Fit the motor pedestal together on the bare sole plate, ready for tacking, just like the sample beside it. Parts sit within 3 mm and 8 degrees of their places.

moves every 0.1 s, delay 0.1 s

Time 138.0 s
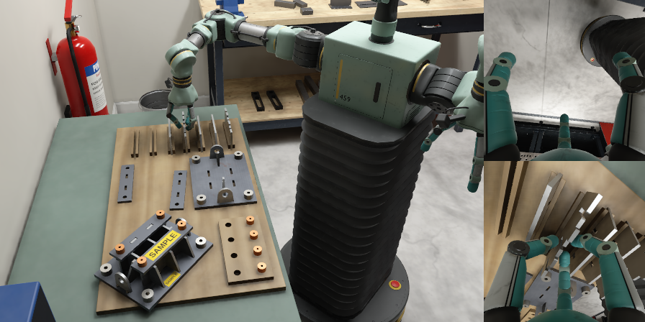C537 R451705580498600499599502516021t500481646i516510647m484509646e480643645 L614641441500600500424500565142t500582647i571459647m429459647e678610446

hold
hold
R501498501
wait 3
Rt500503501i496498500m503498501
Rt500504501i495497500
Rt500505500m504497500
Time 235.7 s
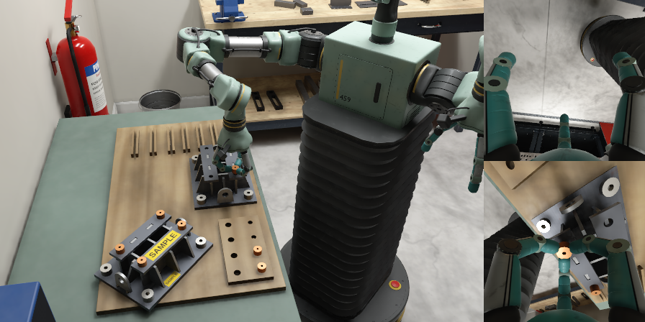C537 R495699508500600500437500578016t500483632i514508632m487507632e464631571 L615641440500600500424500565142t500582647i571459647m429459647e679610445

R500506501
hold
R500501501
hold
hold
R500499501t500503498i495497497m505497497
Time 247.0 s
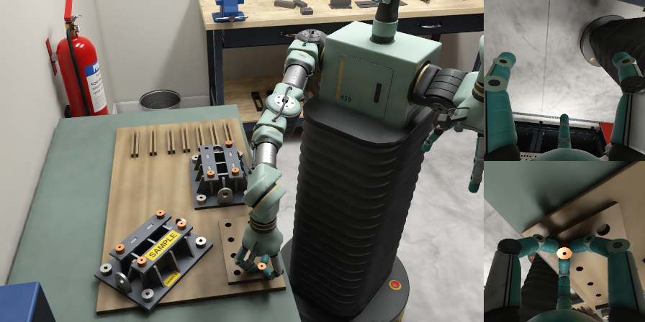C537 R511717434500600500437500578018t500483633i515508633m485508633e524649504 L615641441500600500424500565142t500582647i571459647m429459647e678610445

R501492504t500502498i495497497m506497497
R500485505t500505496i490495494m510495494
R498476510t500508495i488494492m512494492
R496471518i489495493
R491471529
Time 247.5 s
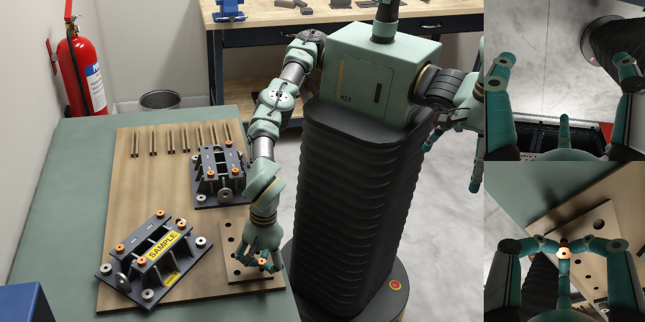C537 R511712435500600500437500578016t500484632i514507632m487508632e520646505 L615641440500600500424500565142t500582647i571459647m429459647e678610445

R488473538t500506496m510494493e445480533
R485476546e446483537
R483478552
R481481557
R479483560
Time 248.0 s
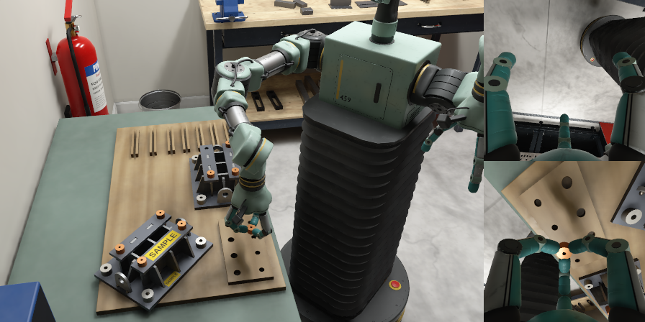C537 R503700457499600499437500578016t500484631i514507632m487508632e488634526 L615641440500600500424500565142t500582647i571459647m429459647e678610445

R478485561
R478486562
R478488562
R478490562
R478492561
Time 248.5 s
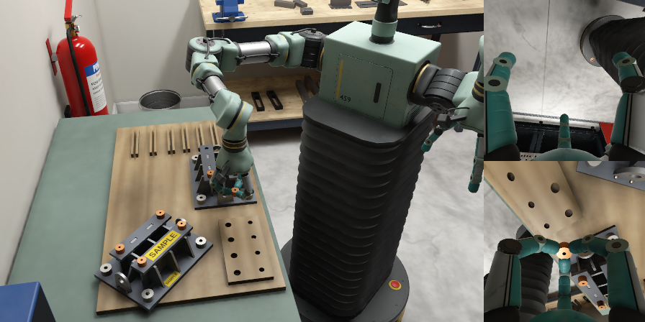C537 R494695482500600499437501578016t500484631i514507632m487508632e474629547 L615641441500600500424500565142t500582647i571459647m429459647e679610445

R478492561
R478494562
R478495562
R478497562
R478498561
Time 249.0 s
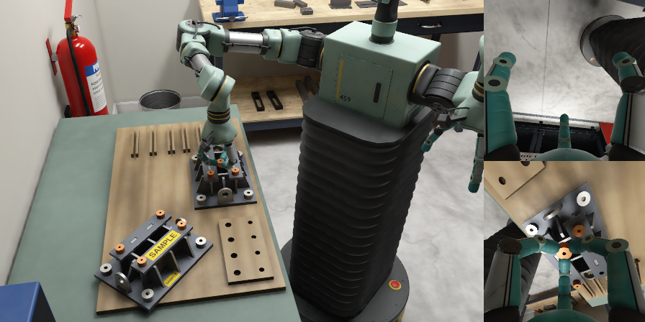C537 R483692510500600499437500578016t500484631i514507632m487508632e464627575 L615641441500600500424500565142t500582647i571459647m429459647e679610445

R478500561
R479504560
R482508553
R487513540
R492512524
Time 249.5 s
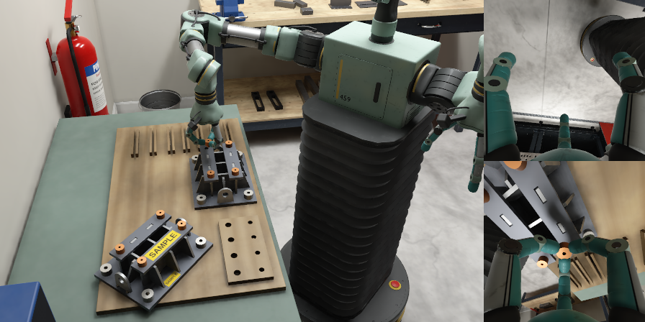C537 R473695538500600499437501578016t500484631i514507632m487508632e464631608 L615641441500600500424500565142t500582647i571459647m429459647e679610445

R496508511
hold
hold
hold
R501498501
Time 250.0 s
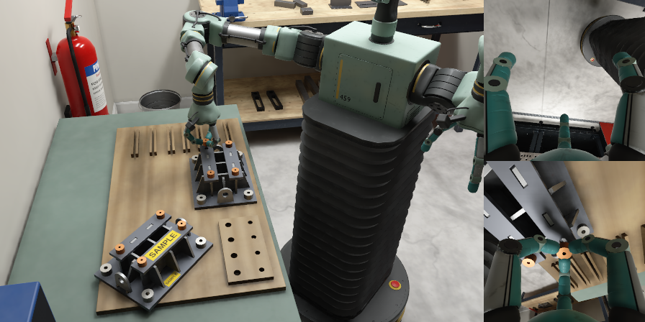C537 R472697540500600500437500578016t500484631i514507632m487508632e464632610 L614641441500600500424500565142t500582647i571459647m429459647e678610445

R501499501
R501501500t500506497i489496493m509493493
R501503499
R501503499
R501503500
R501504501
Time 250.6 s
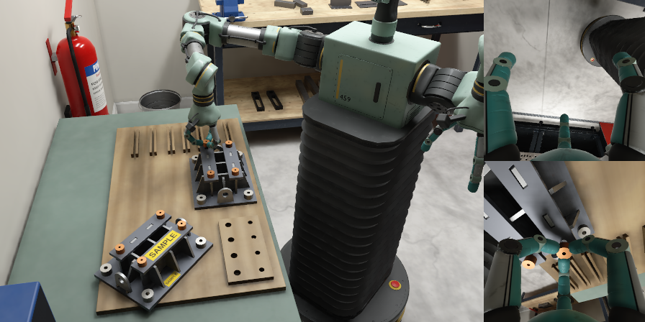C537 R472699540500600500437500578016t500484632i513508632m486507632e464632610 L614641441500600500424500565142t500582647i571459647m429459647e678610445

R501505501
R501505501
R501504501
R501502501
hold
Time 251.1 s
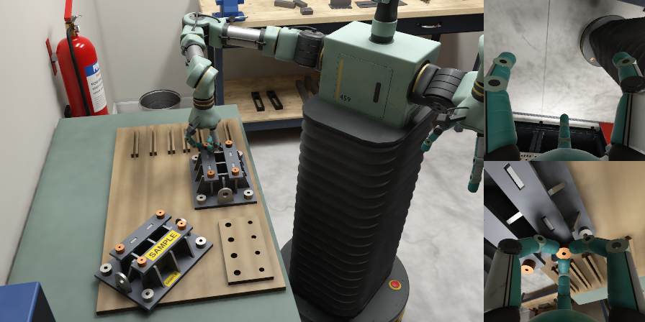C537 R472701540500600500437500578016t500484632i513508632m486507632e464634610 L614641441500600500424500565142t500582647i571459647m429459647e678610445

hold
R500499501t500503498i494498496m506497496
Rt500501500i499500500m501500500
R500498501t500499500i501501500m499501500
R501495501t500497500i502501500m498501500
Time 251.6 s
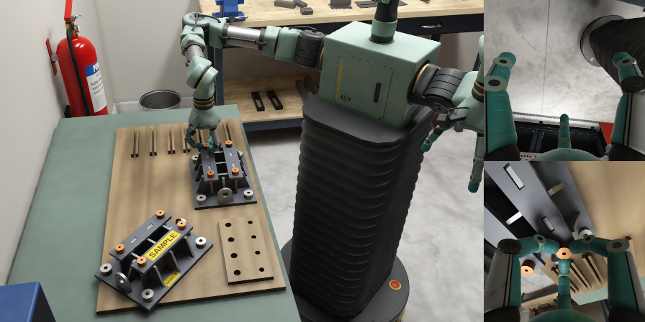C537 R472701540500600500437500578018t500483632i514508632m485508633e464633610 L615641441500600500424500565142t500582647i571459647m429459647e678610445

R501486501t500496500i503502500m497501500
R502475501t500492501i506504500m493504500
R507460500t500487502i513507502m487508502
R514448498t500486506i515509507m485509507
R523442496t500489506
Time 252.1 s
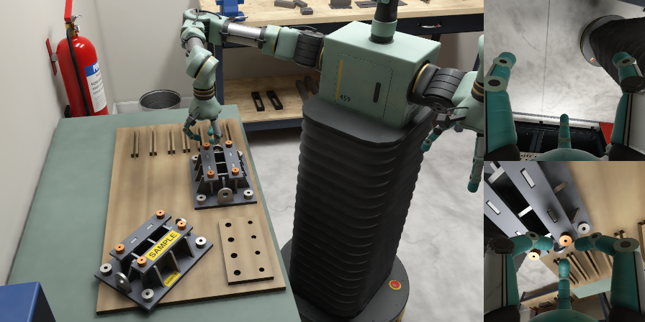C537 R473691540500600500437500578040t500471634i524514633m476514634e465630610 L614641441500600500424500565142t500582647i571459647m429459647e678610445

R530443495
R534447494t500498501
R535453494t500499501i501500501
R530467495t500499500
R523481497t500500499
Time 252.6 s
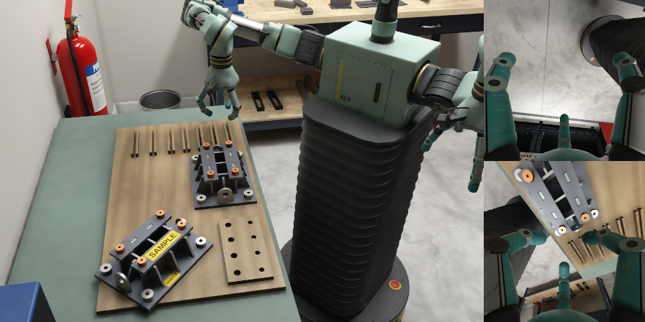C537 R488665537500600500437500578059t500463639i533519640m468518639e466616603 L615641441500600500424500565142t500582647i571459647m429459647e678610445

R514493499t500500499
Rt500499501
Rt500499501
R500499501
hold
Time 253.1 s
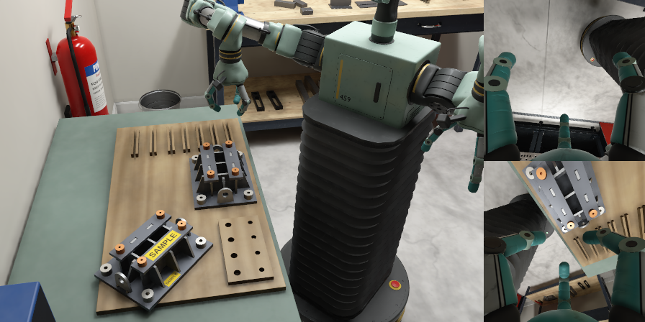C537 R492664536500600500437500578060t500462639i533519640m468518639e466615601 L614641441500600500424500565142t500582647i571459647m429459647e678610445

hold
hold
hold
hold
hold
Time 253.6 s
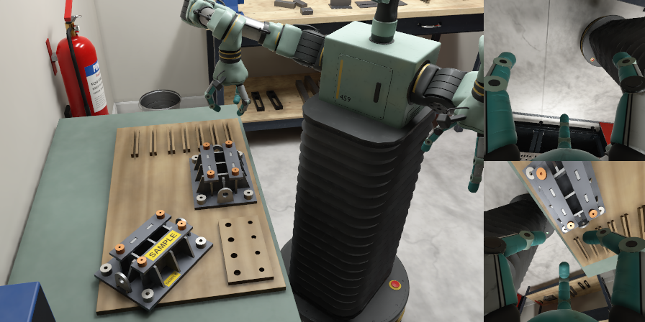C537 R492664536500600500437500578059t500462639i533519640m468518639e466615601 L615641441500600500424500565142t500582647i571459647m429459647e678610445

hold
hold
